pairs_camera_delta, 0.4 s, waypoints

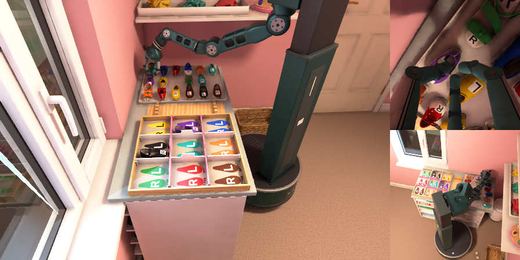R -253 -344 1483, -16 78 60, 95 -4 31, 14, tips 0 -15 152, 13 8 152, -13 8 152. Base. Camera 758, -1 -76 -65

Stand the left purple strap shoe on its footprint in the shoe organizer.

position x=+0 y=+14 z=+11 grip=-7 thumb thumb_x=+0 thumb_y=+4 thumb_z=+0 index index_x=-4 index_y=-2 index_z=+0 middle middle_x=+4 middle_y=-2 middle_z=+0 | base forward=+0 left=+0 turn_left=+0.0
